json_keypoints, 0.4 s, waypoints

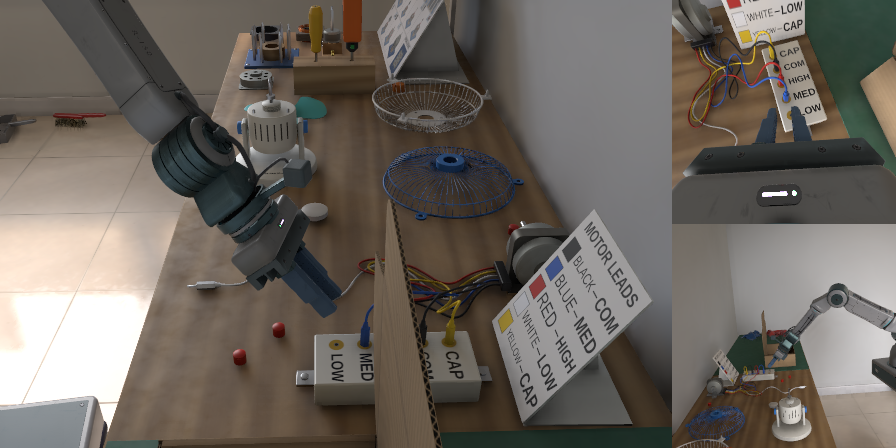R 707 -317 95, 60 -24 -76, -34 -94 3, 20. Camera 629 -919 589, 13 83 -54, 99 -15 -1
{"arm": {"points": [635.3, -287.9, 186.1, 714.2, -298.0, 94.1, 700.6, -336.0, 95.4]}}

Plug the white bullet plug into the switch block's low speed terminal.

{"arm": {"points": [632.5, -241.8, 227.0, 667.3, -236.8, 110.5, 657.0, -275.8, 112.7]}}
